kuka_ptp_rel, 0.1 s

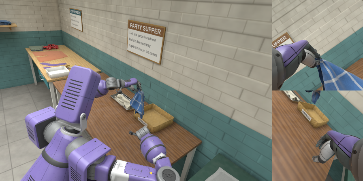R joints 117 70 -85 130 57 -69 59, 488 -212 102, 0 0 -100, 99 12 0, 38, tips 15 21 124, 21 73 125, 4 74 125, -12 74 121. L joints 120 29 -57 99 40 -61 44, 656 -3 384, 60 -28 -75, -68 32 -66, 0, tips 14 -41 124, 23 -53 126, 4 -52 126, -13 -47 121. Torso joints 342. Base. Camera -230 -598 937, 72 51 -46, 60 -79 7

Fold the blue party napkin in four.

; hold
